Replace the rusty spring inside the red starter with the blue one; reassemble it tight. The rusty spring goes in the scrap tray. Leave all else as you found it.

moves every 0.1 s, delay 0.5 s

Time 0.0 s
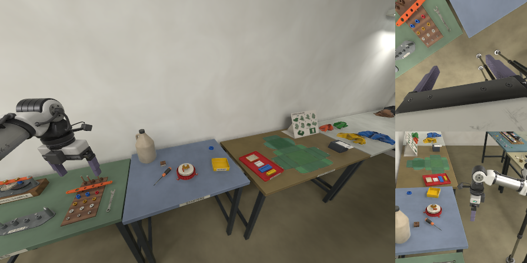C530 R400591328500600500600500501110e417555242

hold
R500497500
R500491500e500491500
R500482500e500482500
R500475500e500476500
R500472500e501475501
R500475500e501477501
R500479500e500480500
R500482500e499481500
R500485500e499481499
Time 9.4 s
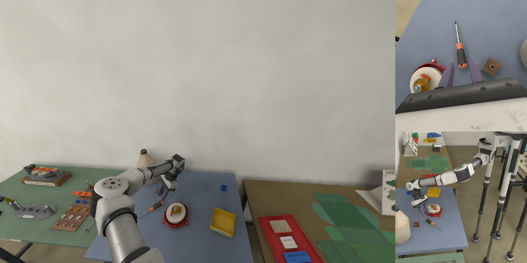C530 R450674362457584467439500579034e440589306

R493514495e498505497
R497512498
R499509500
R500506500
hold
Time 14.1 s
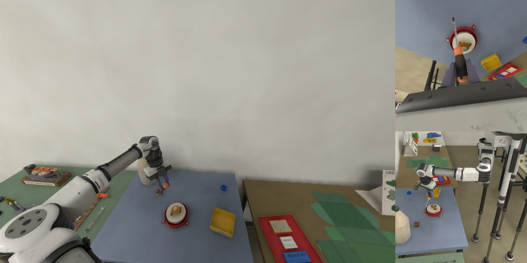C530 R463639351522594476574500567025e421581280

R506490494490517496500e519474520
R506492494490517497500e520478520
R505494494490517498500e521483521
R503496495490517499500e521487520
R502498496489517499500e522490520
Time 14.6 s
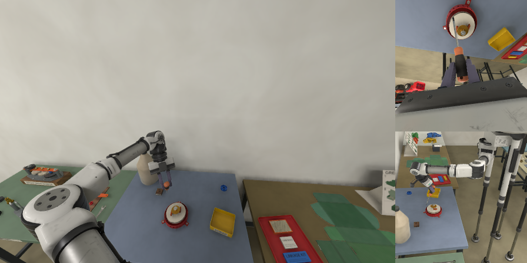C530 R467634348521586454591500542025e427575289

R501502496489517499500e522495521
R500505497489517500500e522498520
R499509497490517501500e524496520
R499510498491516501500e526493519
R499508499493513501500e522494515
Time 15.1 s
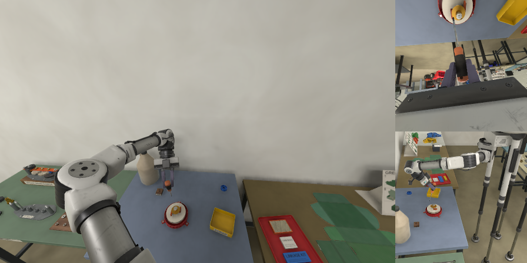C530 R470630345508576435599500513025e437565299

R498505500495509501500e515497510
R498503500e508498505
hold
hold
R501500500
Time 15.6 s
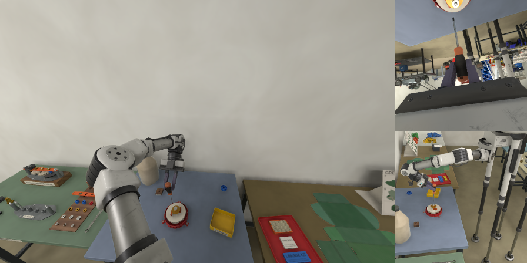C530 R470633343487563423599500484025e449563309

hold
hold
hold
R503503501500503501500
R507506501501506501500
R510509501502508501500
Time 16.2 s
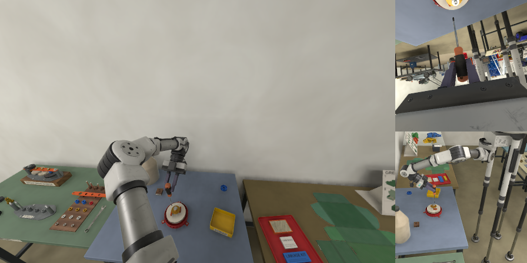C530 R469634343480559422597500476025e453562312

R509508501502507501500
R506508501
R503507501500502500500
R501505501
hold
hold
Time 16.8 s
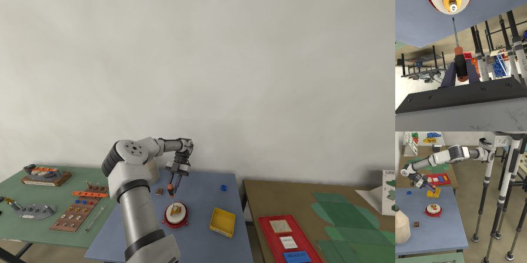C530 R472637344473560425595502468025e454562313

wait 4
R500502500
R500504500
R500505500
R500505500
R500505500
R500505500
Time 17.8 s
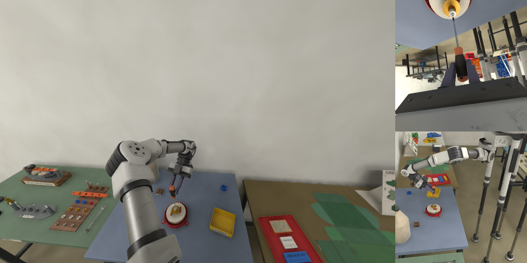C530 R473639344471560425594502465025e456564315

R500505500501497500500
R500505500501493500500
R500505500501487500500e495502497
R500505500501482500500
R500505499501479500500
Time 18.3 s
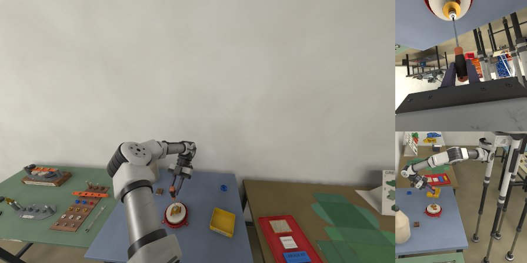C530 R473641344471560425594502465025e456565315

R501505499501479500500
R501505500501479500500
R501505500501479500500e486503490
R501505500501479500500e486502490
R501505500501479501500e485501488
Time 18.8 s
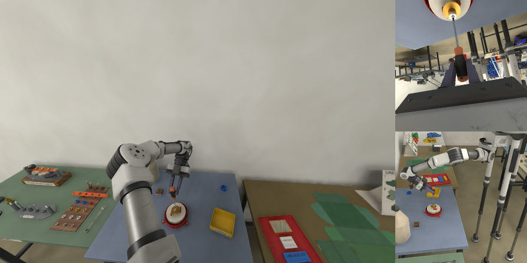C530 R473641344483560421598502481025e454566315

R501505500501479501500e480508486
R501505500501479500500e477509482
R500505500501478500500e476509480
R500504500501478501500e475511478
R501504500500479501500
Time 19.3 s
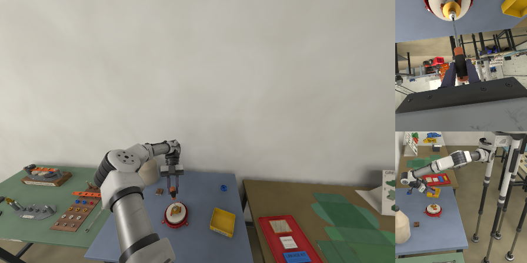C530 R474641344513560421599502517025e448569311

R501504501500479501500e478509476
R500504501500479501500e478509474
R500504500501479501500e476513471
R500504500501479501500e477514470
R500504501500479501500e479515469
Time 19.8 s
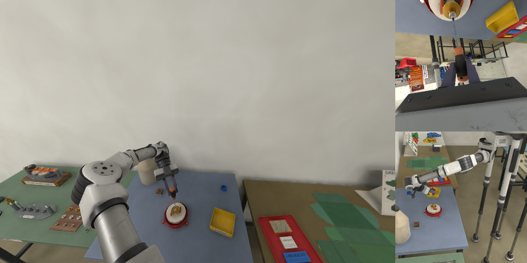C530 R474641344540560431586501551025e437572302

R500504501500483501500e484512474
R500504501500489501500e490509483
R500504500500494501500
hold
hold
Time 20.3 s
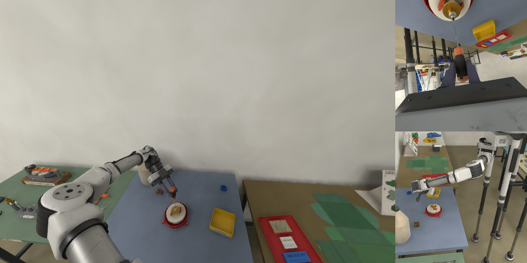C530 R475641344562560449562501578025e426578289

hold
R500496500e498503496
R500487500501500502500e497503495
R499480501502497505500e495493488
R498480501504493509500e495480486
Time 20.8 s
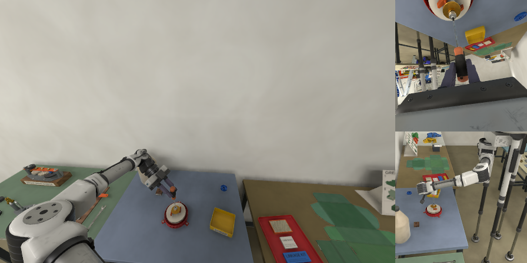C530 R475641345571559461547501588025e422581281

R496484504505490512500e495472482
R493491506506488513500e497471484
R490500508505488514500e499474487
R488507508505488515500
R487510509504488516500
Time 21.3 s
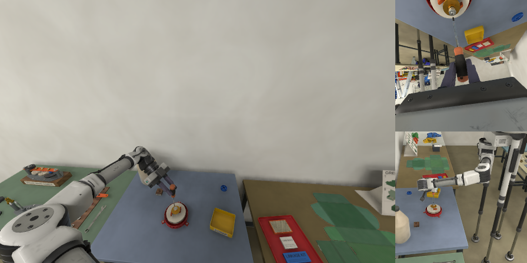C530 R475636345569563464545502589025e420582279

R486511508504488516500
R486512508503488516500
R485513507502488516500e501491496
R485514508502488516500
R485516508501488515500
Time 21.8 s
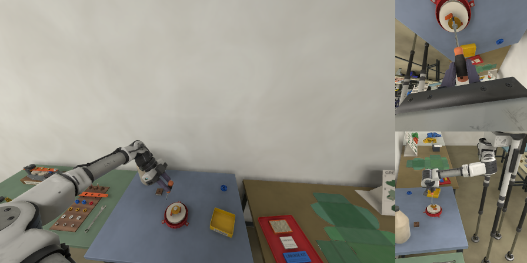C530 R470635348556581484525502597025e419568272

R485516507500488516500e505492507
R485516506500488516500e504498509
R485516506499488516500e503503510
R485517506498488516500e506501514
R485518506498488516500e507502517
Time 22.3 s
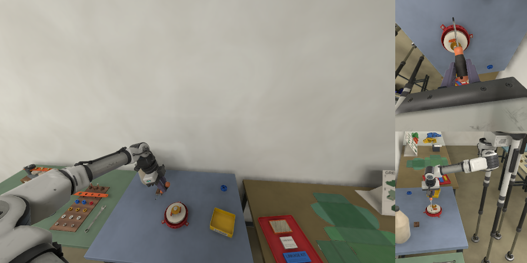C530 R463641352533594497503502600025e420561270

R485518506497489516500e507507520
R486519505496489516500e508508522
R486520504496488516500
R486521504495488516500
R487523503494488515500
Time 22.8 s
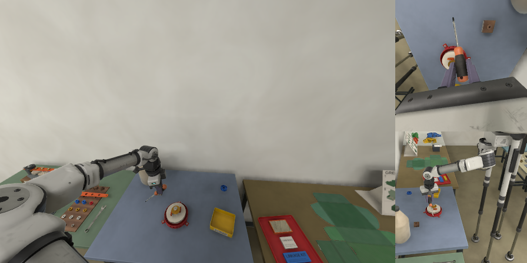C530 R455649355506600499482502598025e423559275

R489527502494489514500
R491530500494489514500
R495532499493490513500e520520531
R497533498493490512500e521523530
R498532498494491511500e518528525
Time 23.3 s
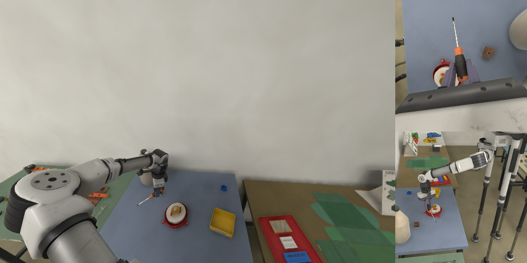C530 R448660358480598491462501592025e428562286

R498530498494492510500e512536517
R499524499496495507500e506534509
R500518499498497503500e502527504
R500513500e499518500
R500510499
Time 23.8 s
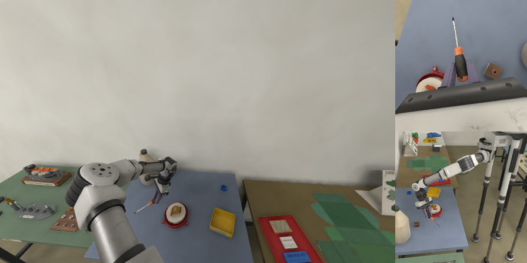C530 R444674358463590476446501584025e437572302

R500507499
R500502500
hold
hold
R500501500500500500510
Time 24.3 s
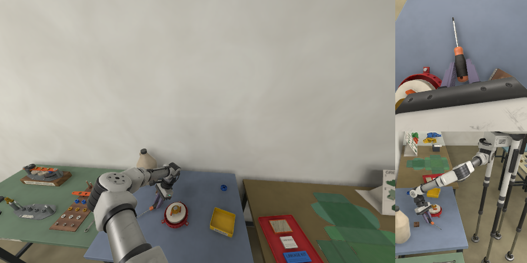C530 R444685357457584467439500579025e440585307

R500501500500500500509
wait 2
R500494501
R500484500
R500476501501504499500
R500474501502510497500
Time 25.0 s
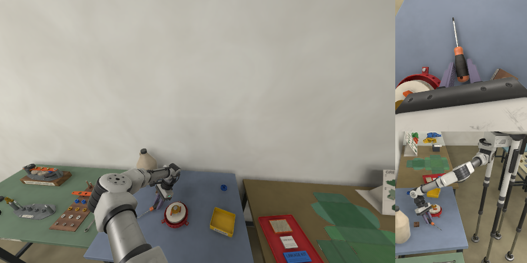C530 R444686357457584467439500579029e440587306

R499475503503515495500
R500476503504518493500
R501477502504518492500
R503478501503518492500
R506480500502518492480
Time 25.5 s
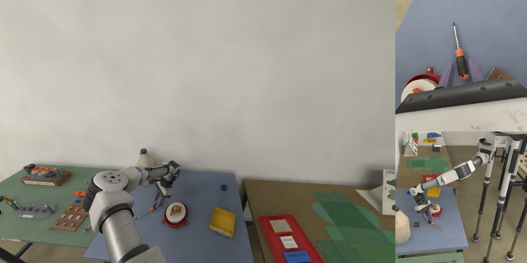C530 R444679357457585469442500581034e439583305

R508483499502518493500e490484483
R511486497502518493500e490485482
R515489494501518492500e491489483
R518492492500518491500e491494483
R520494491500518492500e492496485
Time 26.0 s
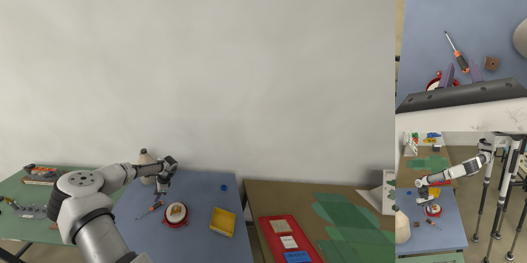C530 R445667358461591487469500595034e432572295

R522496490500518492500e492496485
R523497489499518492500
R523497489498517492500
R523497488498517492500
R524497488498518492500
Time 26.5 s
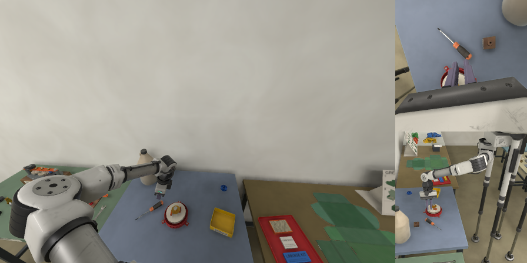C530 R452662356472596500501500600014e427567286

R524497487497518492500
R522499488496518492500
R517504491496517493500e497506497
R511508494496515494500e499508501
R506508497497511496500
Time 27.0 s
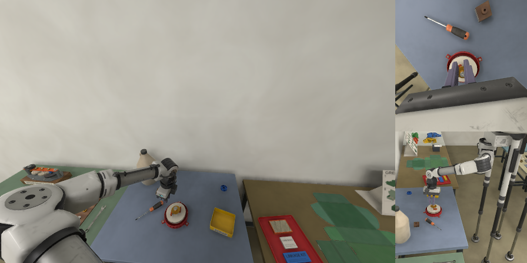C530 R464660350486599505532500595014e423567280

R502506498498513498500
R500504499500522499500
R500502500500535500500e500503501
R500501500500548500500
R500501500500556500500e500499500
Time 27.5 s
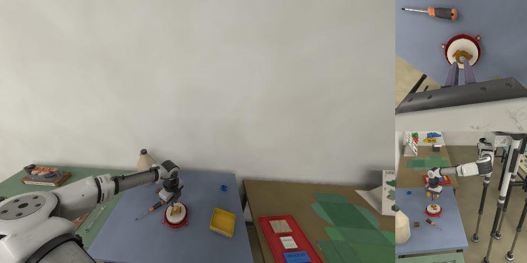C530 R472662345499600501558500581014e421570278

R499501500500559500500
R500501501500559500500e501500502
R500501501500559500500
R500501500500560500500e499501499
R500501499500560500500
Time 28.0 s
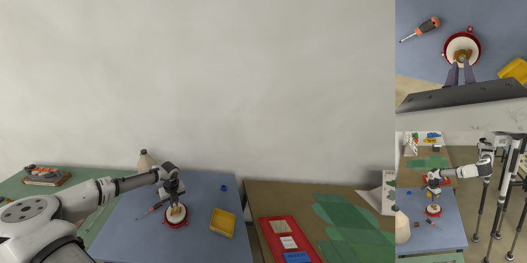C530 R473664345500600500593500537014e421572278

R500501500500559500500e499501499
R500501500500559500500
R500501500500559500500e500500500
R500501500500559500500
R500501500500560500500e500499500
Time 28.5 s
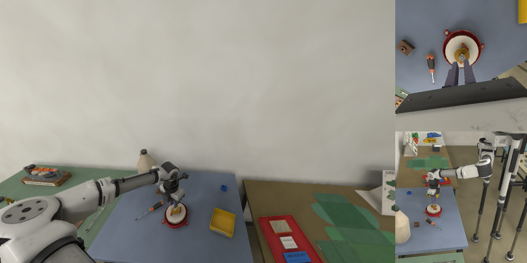C530 R473664345500600500579500439014e421573278

R500501500500560500500
R500501500500559499500e500500500
R500501500500559499500
R499501500500559500500e500500500
R500501500500560500500
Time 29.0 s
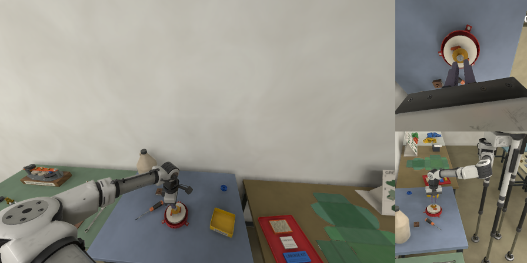C530 R473664345500600500488500401014e421574278

R500501500500560500500e500499500
R500501500500559500500
R500501500500554500500e500498500
R501501500500545499500
R500501500500530499500
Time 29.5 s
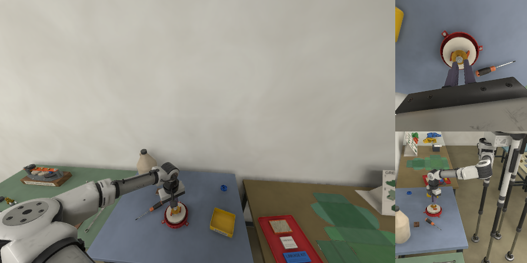C530 R473665345500600500408500460014e421575278

R500500500500514500500
hold
R500500500
hold
hold
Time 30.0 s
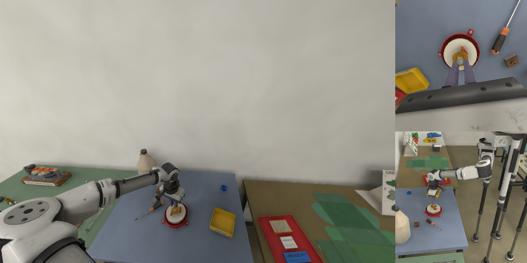C530 R473665345500600500412500548014e421575278

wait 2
R502507500
R503513501
R503514501
R502509500
R501506500
R500505500
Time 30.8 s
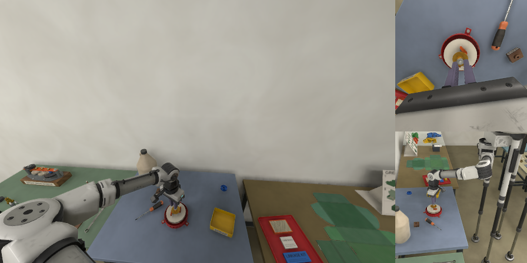C530 R473665345500600500416500554014e421575278

R500504500
Re501499502
hold
hold
R500502500
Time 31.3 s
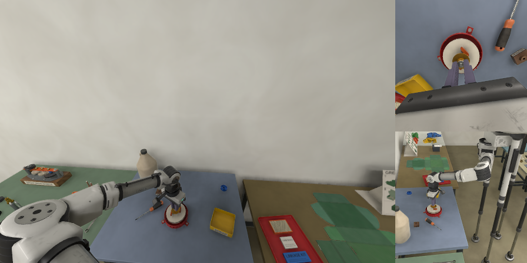C530 R474670345500600500416500554014e421578279

R500500500500500500486
hold
hold
hold
hold
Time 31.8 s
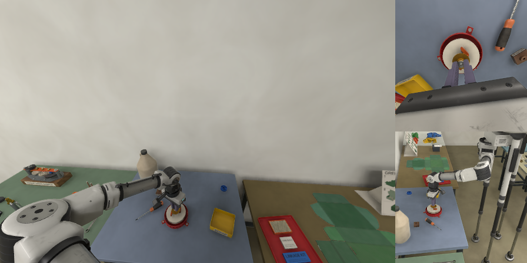C530 R474671345500600500416500554014e421579280

hold
hold
hold
R500499500500486500500
R500499500500471500500e499500498
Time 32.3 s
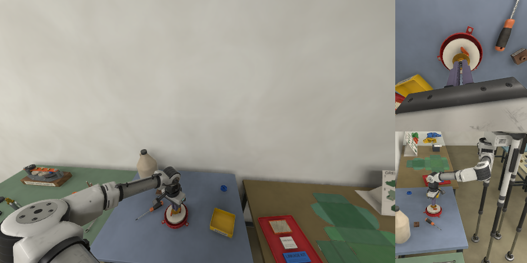C530 R474671345500600500416500554007e421578280

R500499500500456500500
R500499500500447500500e500501500
R500499500500442500500
R499499500500440500500e500501500
R499499500500440500500
R499499500500441500500e499501498
R499499500500441500500
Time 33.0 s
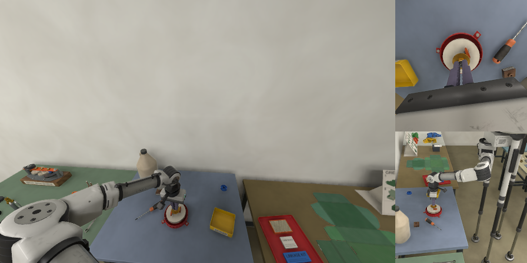C530 R474670345500600500401500512007e421578279

R499499500500440501500e500501500
R499499500500440501500
R499499500500441501500e500503500
R498499500500441500500e499504498
R498499499499440500500e499503498
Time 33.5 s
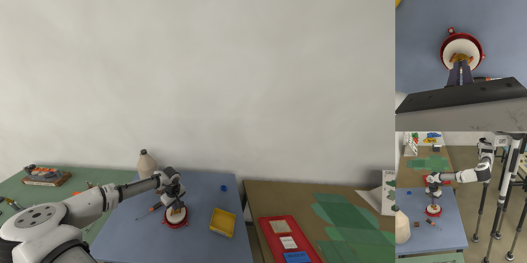C530 R474671345500600500431500428007e420580279

R498499499499440500500
R499499499499441500500e500502500
R499499499499441501500
R499499499499440501500
R499499499500440500500e500505499
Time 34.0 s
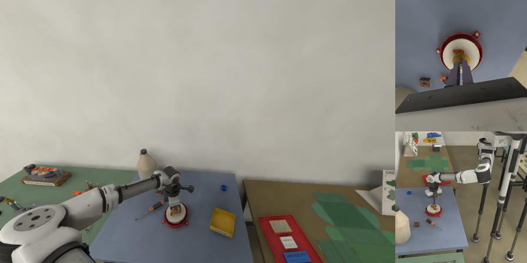C530 R474670345500600501527501404007e420582278

R499499499500441500500
R499499499500441500500e499504498
R499499499499441500500
R499499499499440500500e499506498
R500499499500440500500e499504498
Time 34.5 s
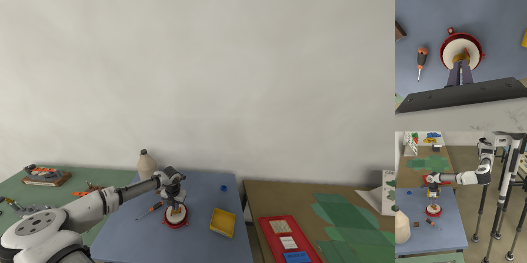C530 R474671345500600500599500485007e420585278

R500499499500441500500
R500499499500441500500e499507497
R500499499500441500500e499507497
R500499499500442500500
R500499500500449500500e500507499
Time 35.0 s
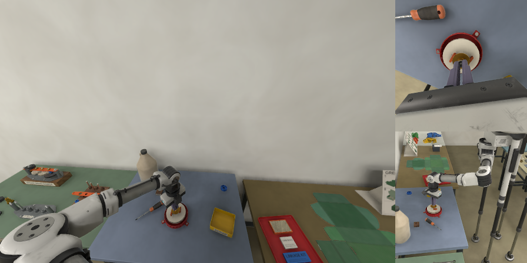C530 R474670345500600500563500578007e419587277

R500499500500460500510
R500499500500477500507
hold
hold
R500500500500500500500
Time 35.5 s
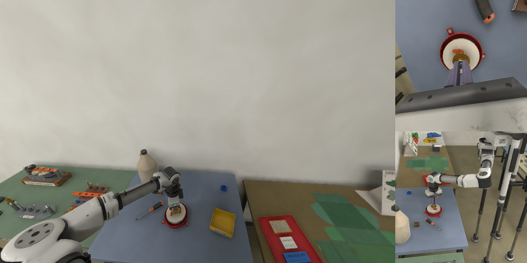C530 R474671345500600500467499594007e419591276

hold
hold
hold
hold
R500500500500516500500e500495501
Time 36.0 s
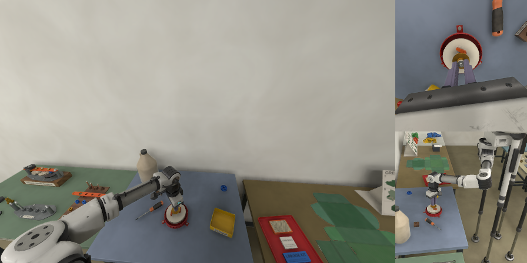C530 R474670345500600500442499581014e419592275

R500500500500533500500
R500500500500547500500e501492503
R501501500500554499500
R500500500500558500500e501490503
R499500500500559500500
R500500500500560500500
R500500500500560500500e500493502
R500500500500559500500
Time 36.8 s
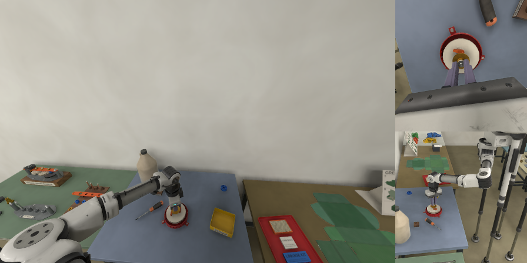C530 R474670345500600501476499597014e419590276

R500500500500559500500e502491504
R501501499500559500500
R500500500500560500500
R500500500500560500500
R500499500500559500500e501492502
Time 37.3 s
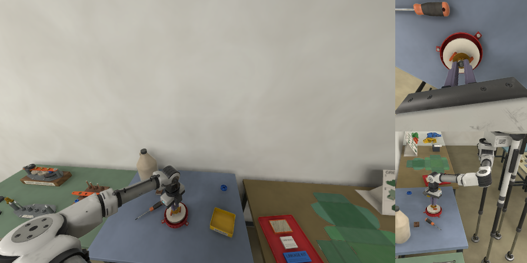C530 R474670345500600500571500570014e419587276

R500500500500559500500
R500500500500560500500
R500500500500560500500e500495500
R500500500501559500500
R500500500500559500500e500494500
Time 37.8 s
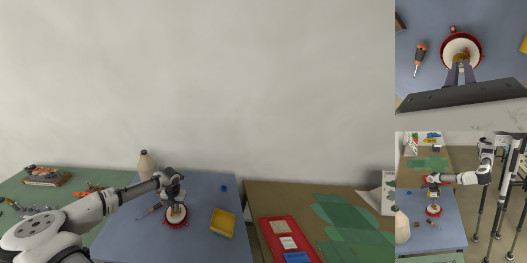C530 R474671345500600500597500474014e420585277

R500499500500559500500
R500500500500559500500e502495503
R500500500500559500500
R500500500500560500500e500495500
R500500500500560500500
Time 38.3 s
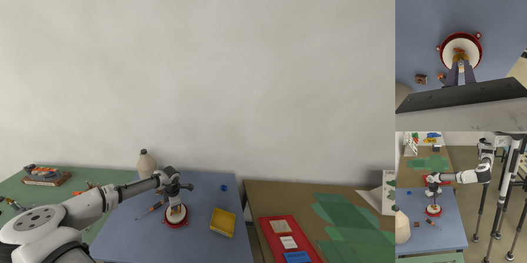C530 R474670345500600500527500404014e420581278

R500500500500559500500e500496500
R500500500500559499500
R500500500500559499500e500496500
R500500500500558500500
R500500500500552500500e502495503
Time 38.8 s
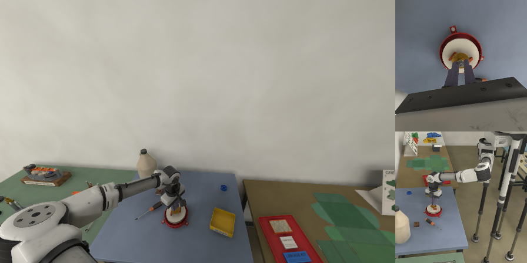C530 R474670345500600500439500421014e421579279

R500501500500543500500
R500500500500526500500
hold
R500500500500502500500
R500500501500500500486
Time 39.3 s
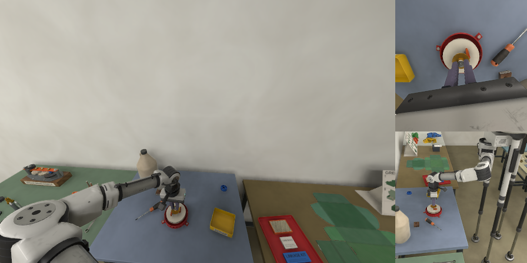C530 R474670345500600500402500522014e421578279

hold
hold
hold
hold
hold
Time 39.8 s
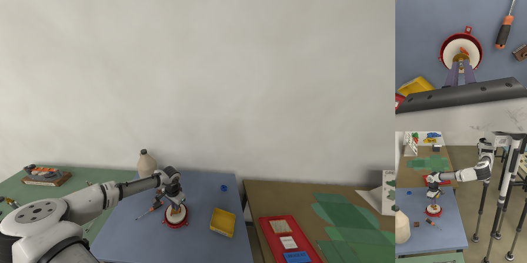C530 R474670345500600500419500559014e421578280

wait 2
R500500500500484500500
R500500500500467500500e500500500
R500500500500453500500
R500500500500446500500e500501500
R499500500500442500500
